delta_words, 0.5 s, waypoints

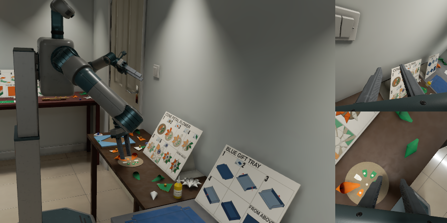R -190 685 1615, 22 97 -9, -52 4 -85, 47. L -162 305 2046, 85 39 -35, -10 -53 -84, 47. Camera 758, 2 25 97, 100 -7 0

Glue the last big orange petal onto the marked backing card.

R right 75 up 4 near 130 tipaway 4 cw 28 tipleft 3 L left 29 down 126 away 57 tipnear 22 ccw 26 tipleft 33
